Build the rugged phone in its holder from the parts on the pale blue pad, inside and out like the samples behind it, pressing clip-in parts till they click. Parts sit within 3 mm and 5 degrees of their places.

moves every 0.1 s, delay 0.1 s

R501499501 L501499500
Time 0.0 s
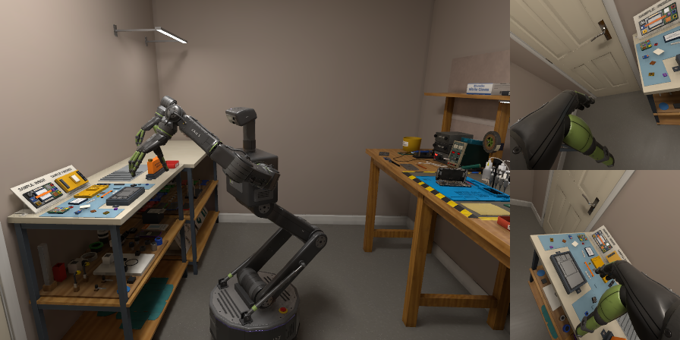C515 R369572643500600500411499454096t515488623i521606624m504606625r487607622l472604602e399563720 L402577532501600500589499546096t515512623i521394624m504394625r487393622l472396602e484573524

B503501497
B511504488
B522507476
B533510465
L496502497 B542512456
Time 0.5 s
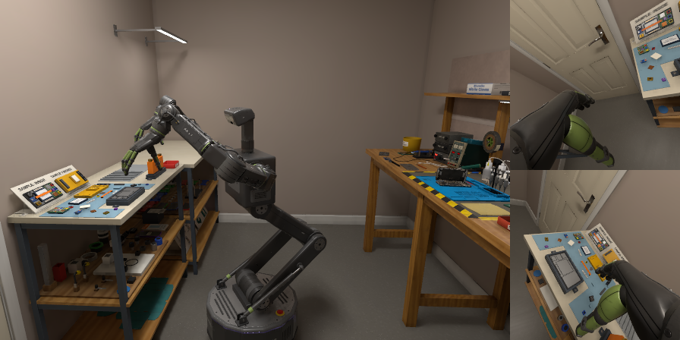C515 R365571645499600499409499458096t515488623i521606624m504606625r487607622l472604602e399563720 L393577533501600500591500541096t515512623i521394624m504394625r487393622l472396602e476573521

R497501497 B549514448
B555515441
B558515438
B559516437
B558516438
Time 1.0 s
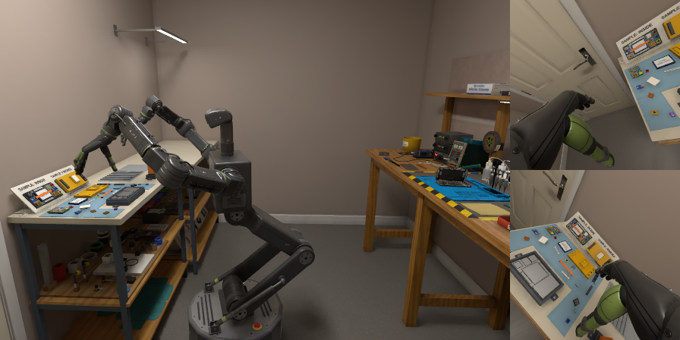C515 R344572653500600500402500478096t515488623i521606624m504606625r487607622l472604602e394563720 L347577537501600500598499521096t515512623i521394624m504394625r487393622l472396602e429573510

B555515441
B550513446
B543512454
B534510463
B523507474
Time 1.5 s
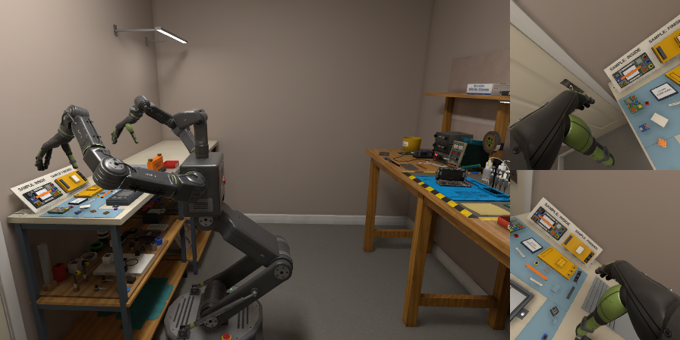C515 R327572664500600500400500497096t515488623i521606624m504606625r487607622l472604602e389563721 L309578550501600499600499502096t515512623i521394624m504394625r487393622l472396602e379573508

B513504486
hold
hold
hold
hold
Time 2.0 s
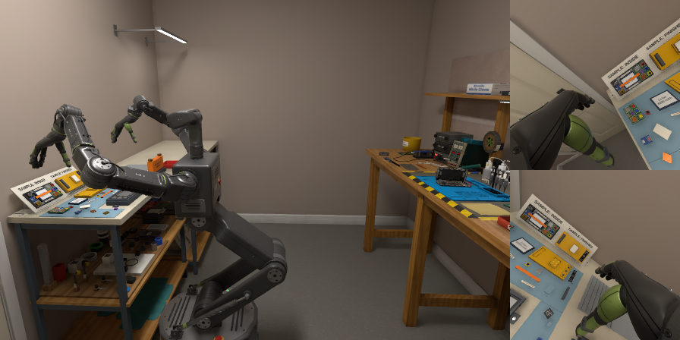C515 R324572668499600500400499502096t515488623i521606624m504606625r487607622l472604602e388563721 L300577555501600499600499497096t515512623i521394624m504394625r487393622l472396602e367573509

hold
hold
hold
hold
hold
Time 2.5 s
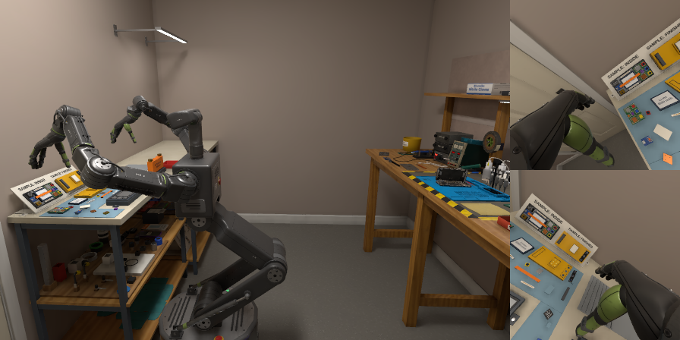C515 R323572668500600500400500502096t515488623i521606624m504606625r487607622l472604602e388563721 L299577555501600499600499497096t515512623i521394624m504394625r487393622l472396602e367573509

R501497500 L501497500
R500492500e499492500 L500492500e499492501
R501485500e500485500 L501485500e500485500
R501480499e500481500 L501480500e500481500
R502476500e499479499 L501476500e499479502
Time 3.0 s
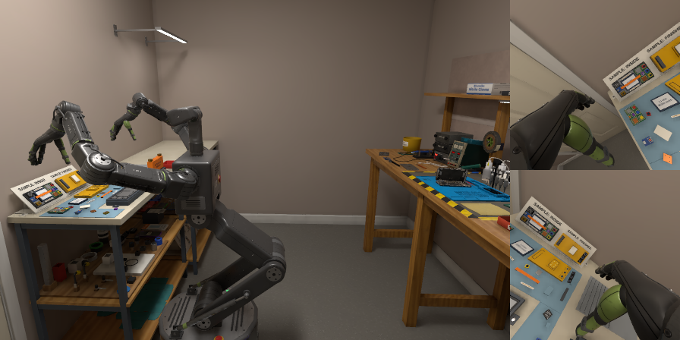C515 R323567668500600500400500502096t515488623i521606624m504606625r487607622l472604602e388559721 L299573555501600499600499497096t515512623i521394624m504394625r487393622l472396602e367569509

R501473500e499477498 L501473500e499476503
R501476500e499478499 L501476500e500478501
R501479500e500479500 L501479500e500480500
R501479500e500479500 L501479500e500480500
R501478500e500479500 L502478500e500480500
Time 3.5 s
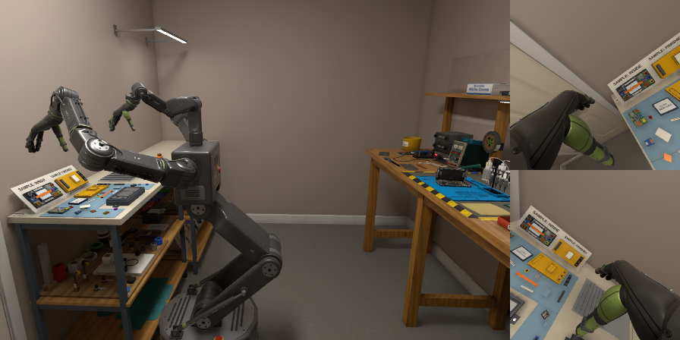C515 R323555668500600500400500502096t515488623i521606624m504606625r487607622l472604602e388547720 L299560555501600499600499497096t515512623i521394624m504394625r487393622l472396602e367557510

R502478499e499479500 L502478500e500479500
R502478499e499479500 L501478500e500479500
R501478500e500479500 L501478500e500479500
R501478500e500479500 L501479500e500480500
R501478500e499479499 L501478500e500479501
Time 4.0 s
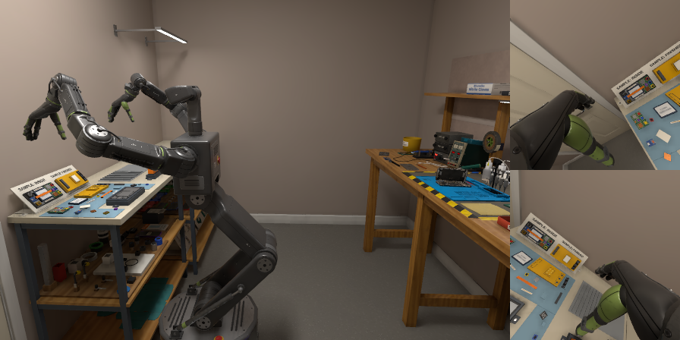C515 R323543668500600500400500502096t515488623i521606624m504606625r487607622l472604602e388536720 L299548555501600499600499497096t515512623i521394624m504394625r487393622l472396602e367546510

R502479500e499480500 L501479499e500480501
R502479500e500480500 L502479500e499481500
R501479500e499480500 L502479500e499480500
R501479500e499479500 L501479500e500479500
R501481500e500480501 L501481500e500480499
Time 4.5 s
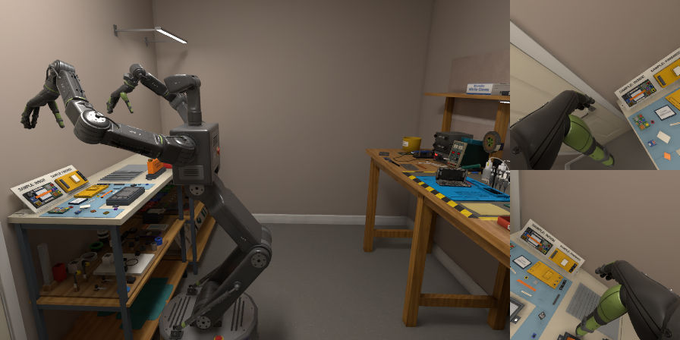C515 R323533668500600500400500502096t515488623i521606624m504606625r487607622l472604602e388524720 L300538555501600499600499497096t515512623i521394624m504394625r487393622l472396602e367535510

R502485500e500483502 L502485500e500484498
R502492500e500490501 L502491499e500491499
hold
hold
hold
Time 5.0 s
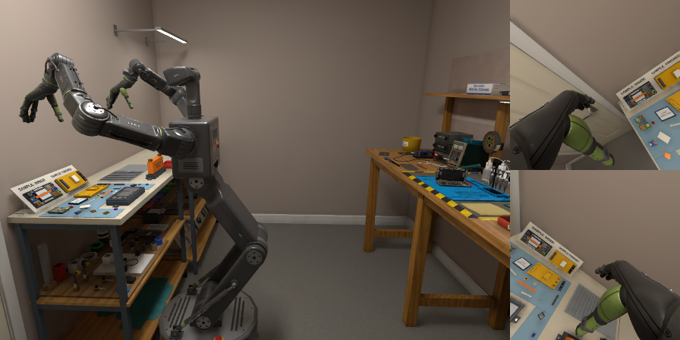C515 R323527668500600500400500502096t515488623i521606624m504606625r487607622l472604602e388517721 L299533555501600499600499497096t515512623i521394624m504394625r487393622l472396602e367528509

hold
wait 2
L501499500i498500500m500512501r500507501l500501500
Li496500500m500543488r500533498l502518507
Li495500500m501559464r502562474l505549500
Lm502545454r502556453l507563475
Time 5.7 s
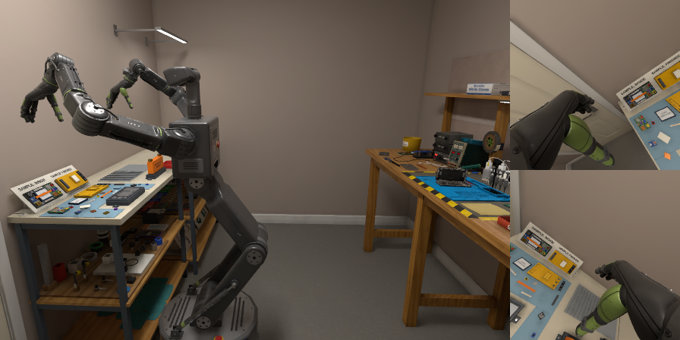C515 R323527668500600500400500502096t515488623i521606624m504606625r487607622l472604602e388518721 L299532555501600499600499497088t515512623i518395624m504423621r487414622l473406607e367528509

Li498500500m502521464r503532451l505546452
Lm501505484l503518460
Lm501502493r500501490l500500479
Lm500500496l501500496
Rm500499500 Lm500500497r500500498l501500498
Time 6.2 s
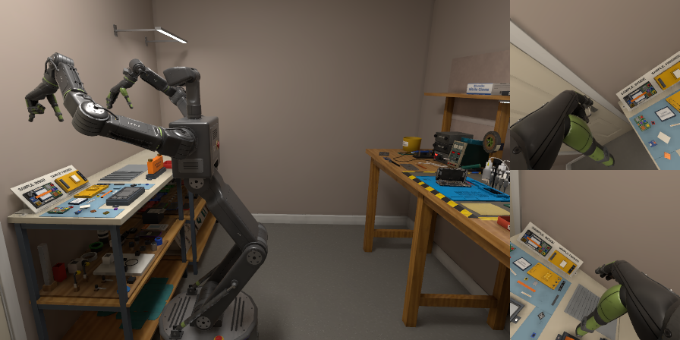C515 R323527668500600500400500502096t515488623i521606624m504606625r487607622l472604602e388518721 L299532555501600499600499497072t515512623i516395624m506456577r490460570l478462562e367528509

Ri498500500m500488501r500494501l500499500 Ll501500498
Ri496500500m500457488r500467498l502482507 Lr500500498l500499499
Ri495500500m502442464r502438474l505451500 Lr500500498l500499499
Rm502455454r502444453l507437475
Ri498500500m502479464r503468451l505454452
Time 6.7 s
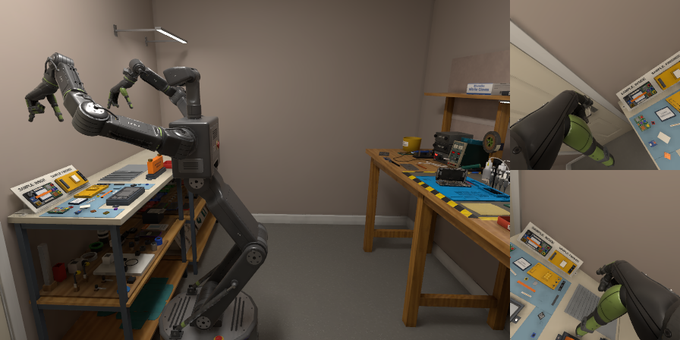C515 R323527668500600500400500502082t515488623i518606624m504564614r487572618l474584609e388518721 L299532555501600499600499497072t515512623i516395624m506456575r490460568l479461560e367528509

Rr502492471l503482460
Rm500498493r500499490l501500479
Rm500499496l501500496
R501501500t500510501i499490501r500501496l500501497 L501501500t500490501i499510501
R501508500t500512501i499489501 L502507500t500488501i499511501
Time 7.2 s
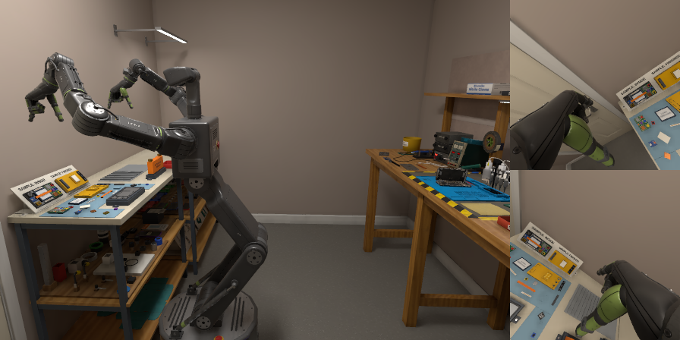C515 R323527668500600500400500502071t515488623i516605624m506543575r490540570l479538562e388518721 L299532555501600499600499497071t515512623i516395624m506456575r490460567l479461560e367528509

R502517499t500513501i500487501l500501498 L502515500t500487501i500513501
R502528499500501500500t500510497i500487491r500500499 L502524501t500490497i500513491
R503535499500502500500t500511490i500487486 L503531502t500489491i500513486
R504540498500503500500t501513483i501489483 L504535502t501487483i501512483
R504542497500504500500t501510486i502491490 L504536503t501490485i502510490
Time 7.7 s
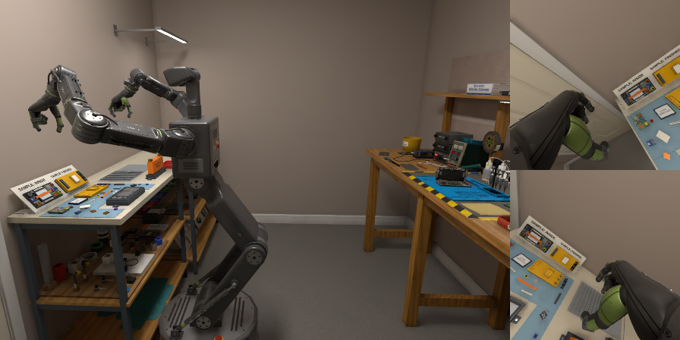C515 R324541668500600500400500504038t515509619i515581615m506543575r490540566l479539560e388523725 L300545556501600499600499497039t515491619i515419615m506456575r490460567l479461560e368534505

R504542497500504500500t501511491i502491496 L504537503t501489490i502510496e504515490
R505543497500505500500t499502499i500499500m500500499 L505537504t499496499i500501500r500499499
R506542496500505500500t500512496i501490496m500500497r500500498l500500498e499511505 L506537504t500487497i501510496m500500497r500499498l500500498
R506542497500505500500t500504499i500498500m500501500r500500499l501500500e498510503 L506537504t500497499i500502499m500500499r500500499l501500500
R505542497500506500500i500498500r500499500l500500501 L505537504i500502500
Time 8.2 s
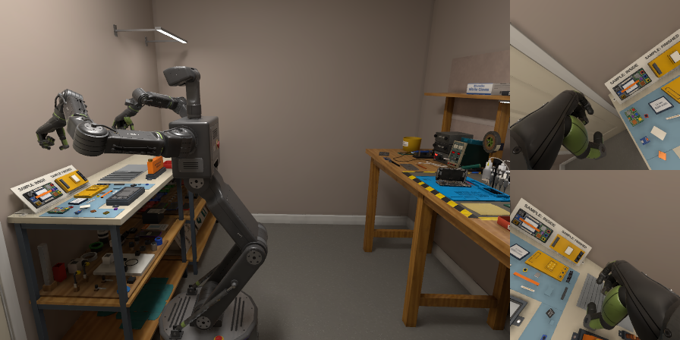C515 R326565666500600500401500513019t516522607i517570606m506543573r490540565l479539559e388531729 L302566558501600499600499497018t516476607i517431606m506456573r490460566l479461559e370543499

R505543496500506500500t501502499i501495499m500500501r499500500l500500501 L506537505t501502500r500500501l500500501
R506542496500506500500t500499500i500501500r500500501 L506537505t500499500i500503500
R506542496500506500500t500499500 L506536505t501488497i502513495m500500498r500499498l500500498
R506542496500506500500 L506536505t500499500i500499500m500500501r501500500l501500500
R506542496500506500500e487513493 L506537505i499496501r500500501
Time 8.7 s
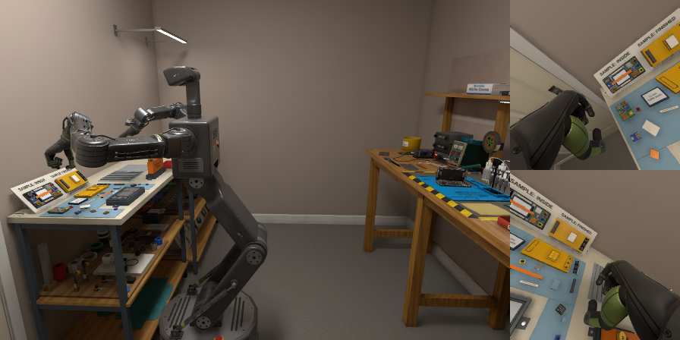C515 R328589664500600500403500525018t517524606i517570607m506543574r490540566l478539560e385538729 L305587560501600499600499497009t517471605i518438605m506456573r490459565l479461559e371552496

R506542496500507500500e486511492 L506537505501501500500r500500501l500500501
R506542496500507500500e485515492 L506536505t500503501
R506542496500506500500 L506536505
R506542497501505500500 L506537505e499512502
R505541497501505501500 L506537505
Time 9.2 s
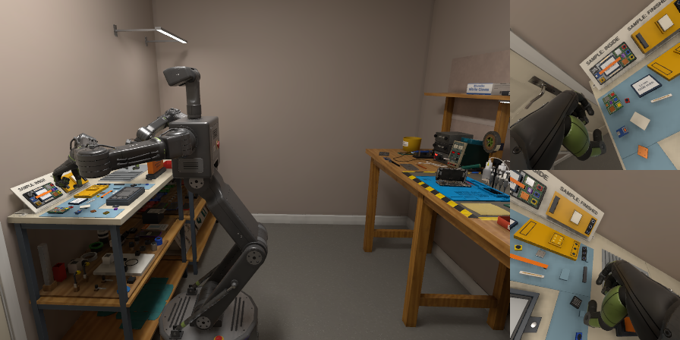C515 R331613662501600500407501536019t517523606i517571607m506543574r490540566l478539560e377547726 L307608563501600500600499496017t517476606i517431607m506456574r490460566l479461560e372561495

R504537497500504501500 L506537505
R503528499500503500500 L506537504
R502517500 L504532503
R502509500 L503524502
R501504500 L502515501
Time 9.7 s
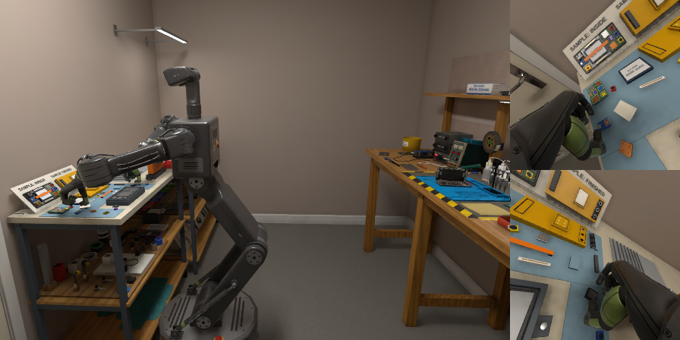C515 R332629661500600500409500541019t517523606i517571607m506543574r490540566l478539560e372556722 L310627565501600500600499496017t517476606i517431607m506456574r490460566l479461560e372569497

L501508501
L501503500
hold
hold
hold
R501499500
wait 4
R502498500 L502498500
hold
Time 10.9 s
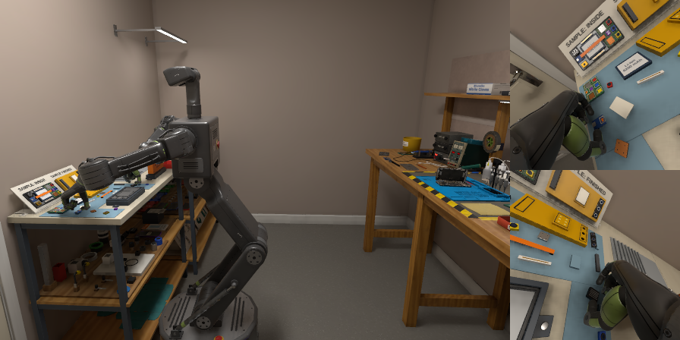C515 R332630661500600500409500541019t517523606i517571607m506543574r490540566l478539560e372557722 L310631565501600500600499496017t517476606i517431607m506456574r490460566l479461560e372571497

L501498500
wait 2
L501499501
L500500502
L500501504500501500500
L500502504
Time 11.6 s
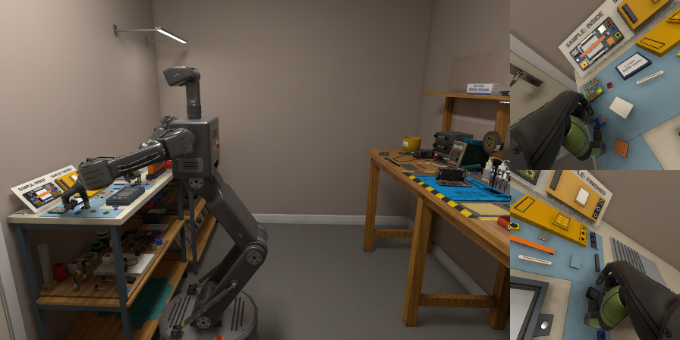C515 R332629661500600500409500541019t517523606i517571607m506543574r490540566l478539560e372557722 L310630566501600500600499496017t517476606i517431607m506456574r490460566l479461560e372571497

L500503503
L500504501
L501505500
L501505500
L501505500
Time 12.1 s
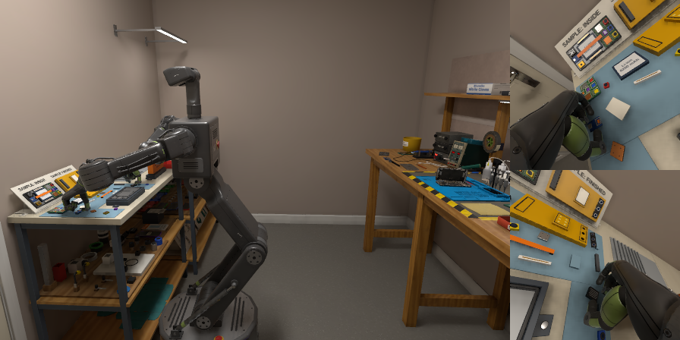C515 R332629661500600500409500541019t517523606i517571607m506543574r490540566l478539560e372557722 L309633567501600500600499495017t517476606i517431607m506456574r490460566l479461560e371572498

L501504500
L501504500
L501505500
L501499500
Li500499501
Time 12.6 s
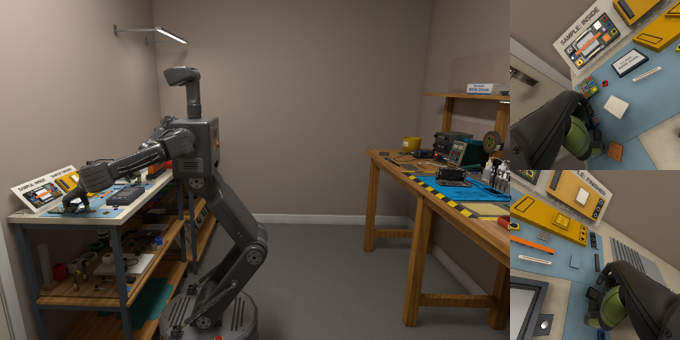C515 R332629661500600500409500541019t517523606i517571607m506543574r490540566l478539560e372557722 L309635567500600501600500495017t517476606i517431607m506456574r490460566l479461560e371574498

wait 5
L501500500
hold
hold
Li499499501
hold
Li499499502
hold
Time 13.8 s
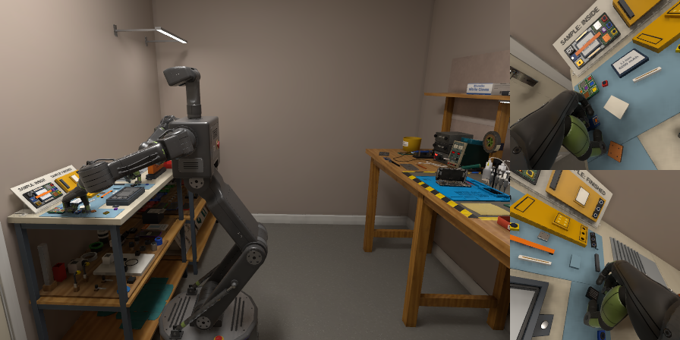C515 R332629661500600500409500541019t517523606i517571607m506543574r490540566l478539560e372557722 L309635567501600500600499495017t517476606i517430607m506456574r490460566l479461560e371574498

L501500500499500500500
L502497500
L502495500
hold
L501497500i500500499
Lt500495500i501507499
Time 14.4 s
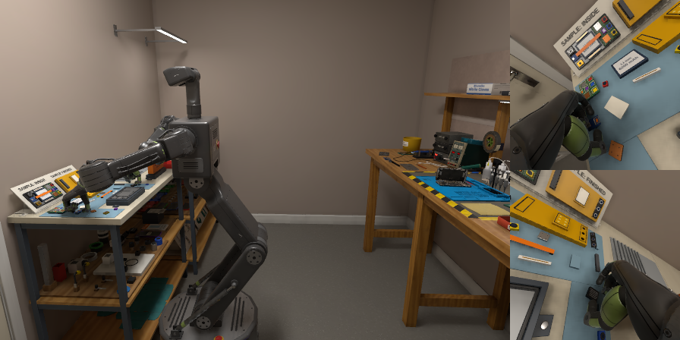C515 R332629661500600500409500541019t517523606i517571607m506543574r490540566l478539560e372557722 L310634567501600500600499495018t517476606i517430609m506456574r490460566l479461560e371573498

hold
hold
Li501506500
Li501506500
Lt501499500i501506500
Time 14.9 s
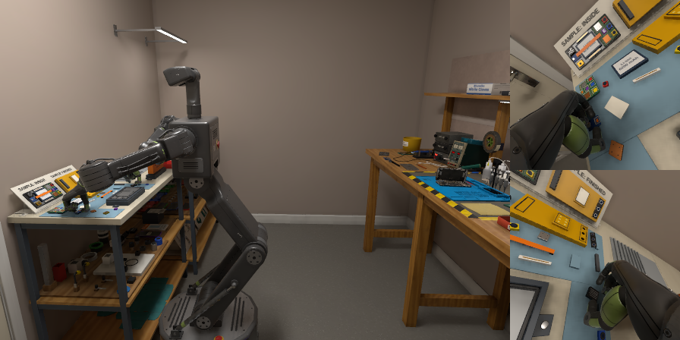C515 R332629661500600500409500541019t517523606i517571607m506543574r490540566l478539560e372557722 L310633567501600500600499495009t517471607i518437608m506456574r490460566l479461560e371573498

Lt500501500i500501499
L501499500t500498499i500502498m500500499r500500499l500500499
Lt500497498i500503497m500500497r500500497l501500498
Ll501500497
Lt500496499i500504499m500500497r500500497
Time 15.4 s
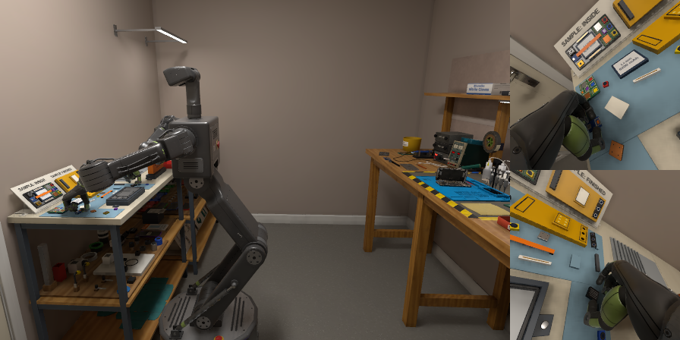C515 R332629661500600500409500541019t517523606i517571607m506543574r490540566l478539560e372557722 L310633567501600500600499495007t517471606i518440608m506456574r490460566l478461559e371573498

Li501505499m500500497r500500497l500500497
Lt500496498m500500497r500500497
Li501506497m500500497r500500497l500500498
R500501501 Lt500498498i501505498m500500497r500499498l500499498
R500503503
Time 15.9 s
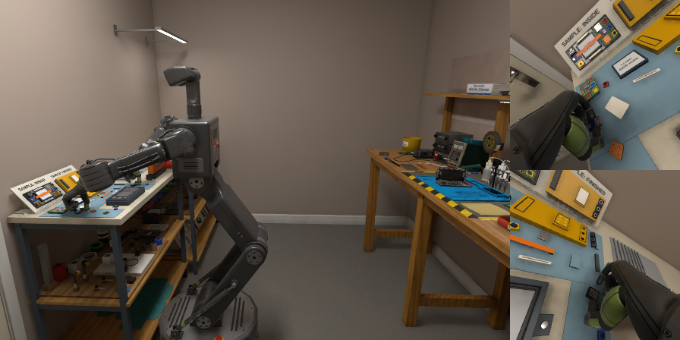C515 R332629661500600500409500541019t517523606i517571607m506543574r490540566l478539560e372557722 L310633567501600500600499495006t518469607i518440608m506456569r490460561l479461555e371573498

R501504503
R501505501
R501505500
R501505500
R501505500
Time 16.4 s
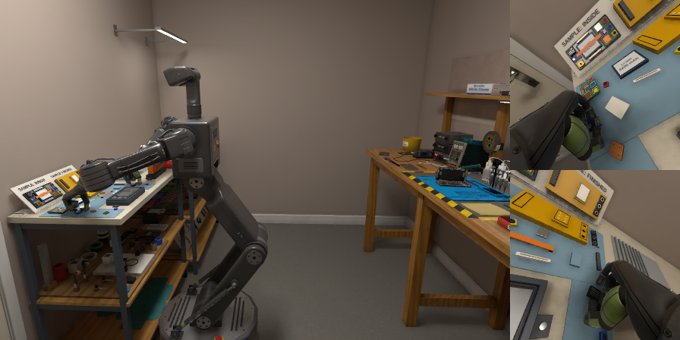C515 R332632662500600500409500541019t517523606i517571607m506543574r490540566l478539560e372558722 L310633567501600500600499495006t518469607i518440608m506456567r490459559l479460553e371573498

R501505500
R501504500
R501499500 L501499500
hold
hold
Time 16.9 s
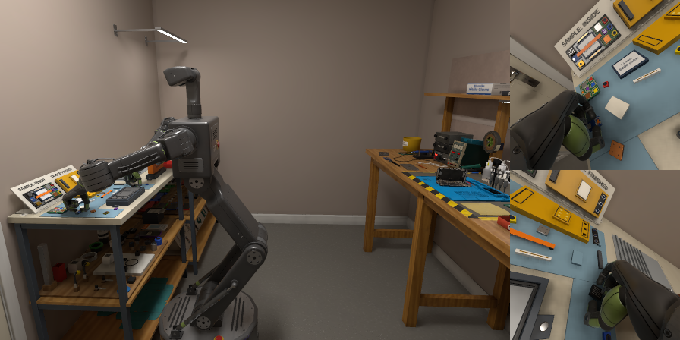C515 R332634662500600500409500541019t517523606i517571607m506543574r490540566l478539560e372559722 L310633567501600500600499495006t518469607i518440608m506456567r490459559l479460553e371573498

Ri500500501
hold
hold
R501500500
hold
R501501500i499501501
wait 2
L501498500
L501496500
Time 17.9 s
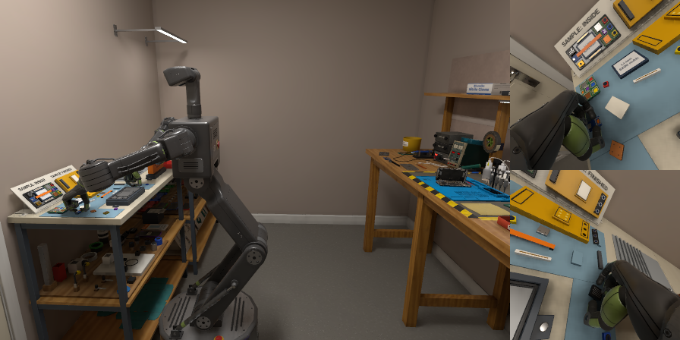C515 R332634662500600500409500541019t517523606i517570607m506543574r490540566l478539560e372559722 L310633567501600500600499495006t518469607i518440608m506456567r490459559l479460553e371573498

L500493500
L501491501
L504487504
L509484508
Ri499502501 L520483519
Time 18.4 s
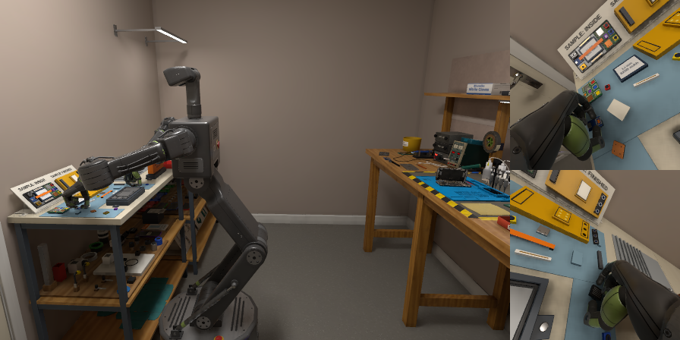C515 R332634662500600500409500541019t517523606i517570607m506543574r490540566l478539560e372559722 L311629568501600500600499495006t518469607i518440609m506456567r490459559l479460553e371572498

L530484530t500497498i501506497m500499499r500499499l500499500
L537488538t500496497i501507496m500499498l500499499
L541493541r499499498e478504527
L542498542e476507532
L539502539m500500498r500499498l500499498e478512536
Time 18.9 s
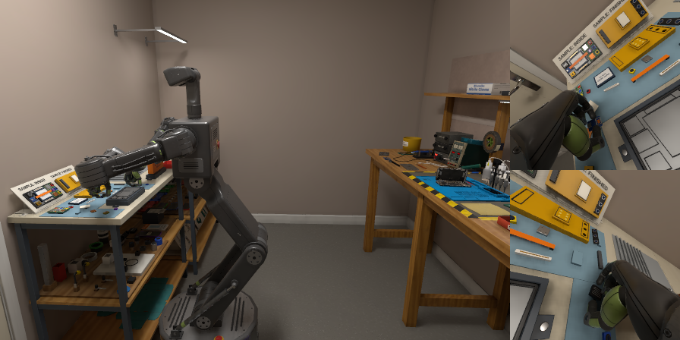C515 R332634662500600500409500541019t517523606i517571607m506543574r490540566l478539560e372559722 L328623586500600500600500495006t518469607i518440609m506455565r490458558l478459553e364572506

Ri499502502 L532506531e483512532
L522507521
L513507511
L506505504
L502502501
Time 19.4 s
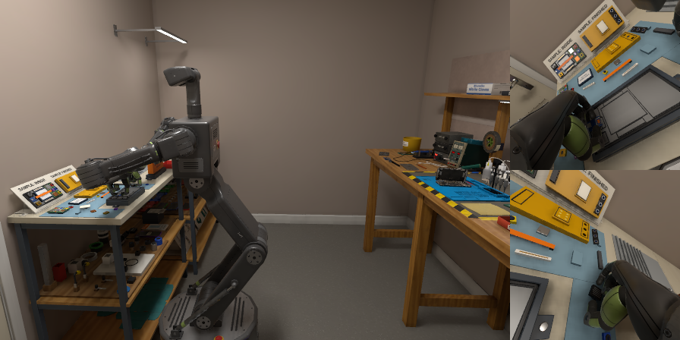C515 R332634662500600500409500541019t517523606i517570608m506543574r490540566l478539560e372559722 L341626598500600499600500495006t518469607i518440609m506455563r490457556l478458551e356578521

hold
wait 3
L500500499
Ri499503501
L500501499500499500500
L501502500
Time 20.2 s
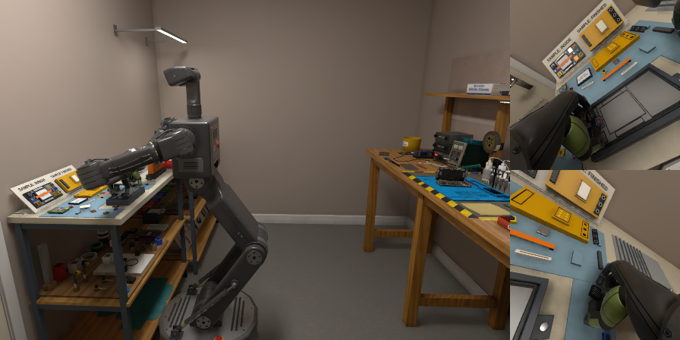C515 R332634662500600500409500541019t517523606i517570608m506543574r490540566l478539560e372559722 L341627599500600499600500495006t518469607i518440609m506455563r490457556l478458551e356578521

Ri499503502 L501502500
L501501500t499497498i501506497
Lt500499499i500502499
Lt500501500i500499500
Lt500504501i500497500
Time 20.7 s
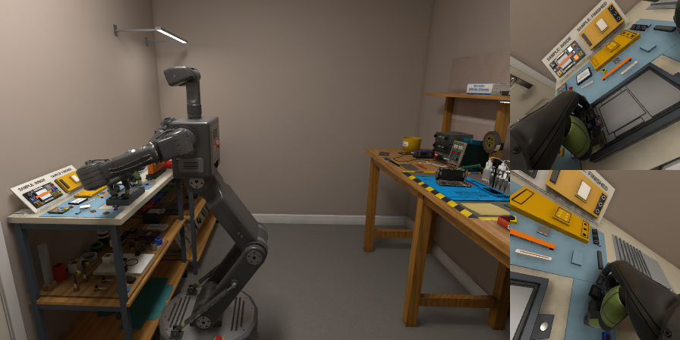C515 R332634662500600500409500541019t517523606i517571608m506543574r490540566l478539560e372559722 L341628599500600499600500496006t517469607i518440609m506455563r490457556l478458551e356579521

Lt500505500i500495500
hold
Lt500501499
Lt500499500i499498500m500501504r500502502l500501501
Lm500500506r500501504l501502505
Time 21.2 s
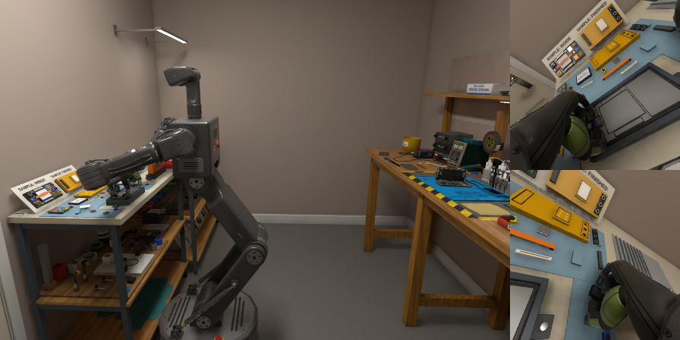C515 R332634662500600500409500541019t517523606i517571608m506543574r490540566l478539560e372559722 L341628599500600499600500496013t518474607i518435608m506455563r490457556l478458551e356579521

Lt500499500m500500506l500502503
L501497500i500500499m500500506r500501507l501502506
L501495500m500501505
L500494500m500501504
L500495499r500500502l500500502
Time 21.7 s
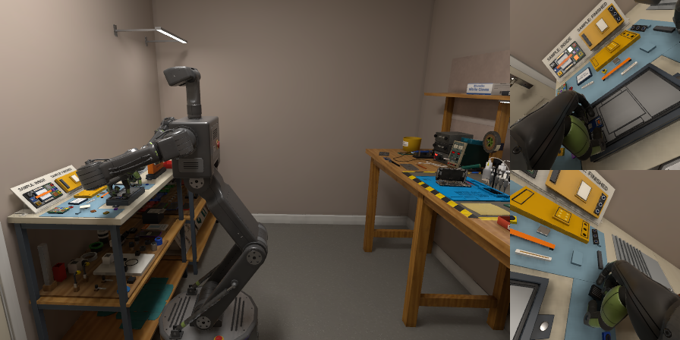C515 R332634662500600500409500541019t517523606i517571608m506543574r490540566l478539560e372559722 L341627599500600499600499496012t518472607i517434608m506456572r490459564l479461557e356579521

hold
hold
hold
R501498500499501499500 L492499499500500505500
R500496501499502499500t501505500i500497501 L484499497501500509500
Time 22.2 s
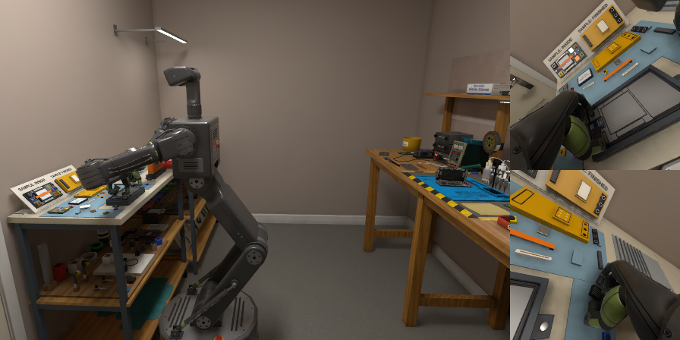C515 R332634662500600500409500541019t517523606i517571608m506543574r490540566l478539560e372559722 L340626598500600499600500496012t518472607i517434608m506457574r490459566l478461559e356578521

R500497501i501495500 L488501498
Ri501493499 L497502499500500502500
Ri501494499 L501504499
Ri501494499 L502505499
Rt500501500i501494499 L502506499
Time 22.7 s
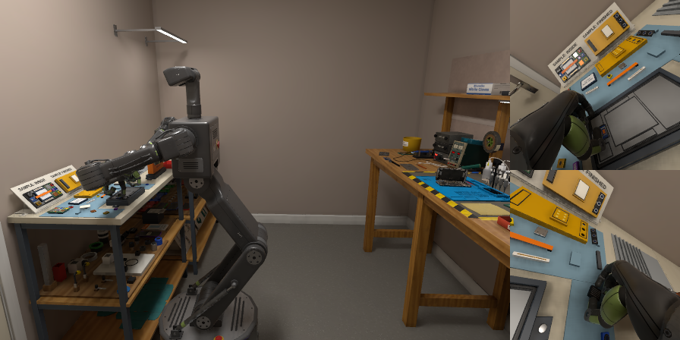C515 R332633662501600499410501543011t518528606i518565608m506543574r490540566l478539560e372559722 L336627598492600500600508496011t518472606i517434608m506457574r490459566l479461559e357579520

Rt500502500i501495500 L502508499500500500500
Ri500498500 L501510499
Rt500501499i500498499r500500499 L501511499t500502503
Rt500503498i500497497m500500498r500500497l500500498 L501513498
Rm500500497l501500497 L501514498
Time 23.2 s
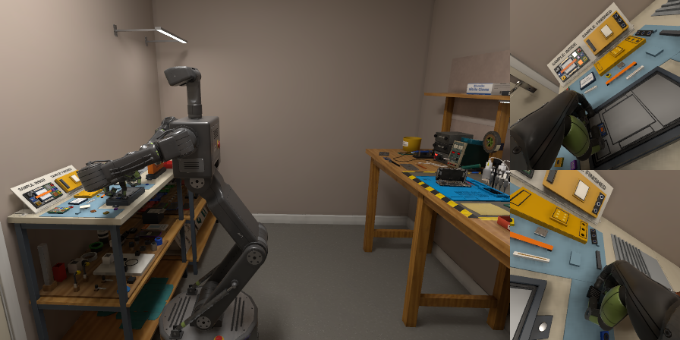C515 R332633662500600499410501543009t518529607i518562608m506543574r490540566l478539560e372559722 L336628598492600501600508496009t517470603i517434608m506457574r490459566l479461559e357580520

Rt500505498i501494497r500500497 L501514498t500504506
Ri501493497m500500497r500500497l501501497 Lt501505507
Lt501506508
Rt500505498i501491497m500500497r500500497l500500498 Lt501507508i500501501
Rm500500497r500500497l500500498 Lt501508509
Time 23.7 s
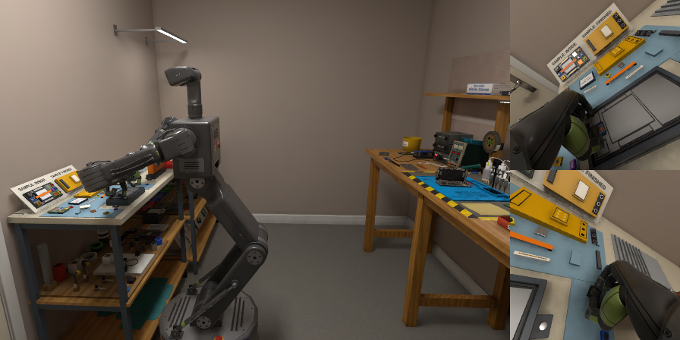C515 R332633662500600499410501543008t518530607i518562608m506543569r490540561l479540555e372559722 L337628598492600501600508496008t517469602i517434607m506457574r490459566l479461559e357580519

L500514498t501508509
Rt500506497m500500497r500501497l500501498 L500513498t501509509e500502502
L499509498t501509510
Rm501500497l500501498 L498503498t501510510
L499499498
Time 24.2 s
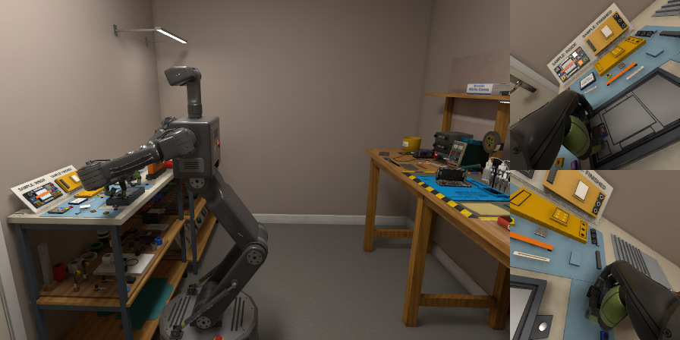C515 R332633662500600499410501543008t518530607i518562609m506543565r490541557l478541552e372558722 L336627598492600501600508496010t517471606i517435608m506457574r490459566l479461559e357579519

Ri502492496m500501498r499501499l500501499 L500496498t500515505i499494499
R500497500 L497491497499504501500t498527506i498483505
R501493499 L492487495499510501500t497527505m500500501
R502488496m500501500r500502499 L482485489499520500500t496518502
R502483490500498500500 L472486483499528500500t497498499e520473461
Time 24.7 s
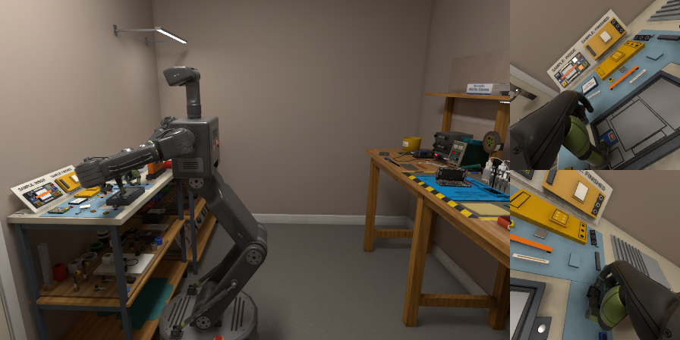C515 R332632662501600499410501543008t518530607i518562609m506544563r490542556l478542551e372558722 L333624597492600500599508489041t517495615i516421612m506457574r490459566l479461559e357576516

R502481476500496500500 L465489479499534500500t499490498
R502481463500494500500 L463492478499536500500t501489498e521475470
R501485460500493500500 L465495479499532500500t501494499e512478484
R501490462500493500500 L469497483500528500500e505485493
R502493464500493500500 L472498485500526500500
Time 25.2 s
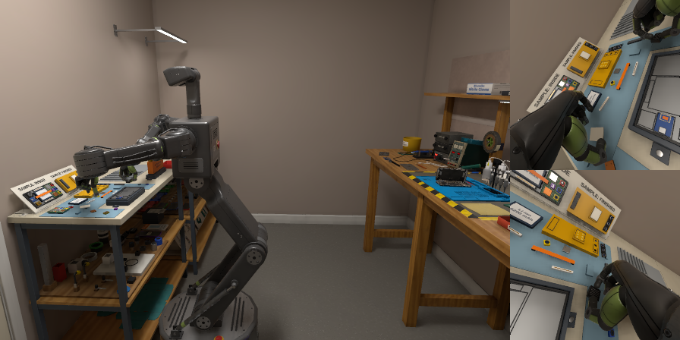C515 R333622646501600500406501534009t518530607i519562609m506545563r490543556l478542551e365554714 L314620586495600501573504432037t515489613i515418613m506457574r490459566l479461559e367562500

R502494465500494500500 L473499486499524500500
R503495465499494500500 L474501486499524500500
R503497464499493500500 L474502486499525500500e489520515
R502498463500493500500 L473505486498526499500e485526523
R502499461500493501500 L473509486498527499500e480519531
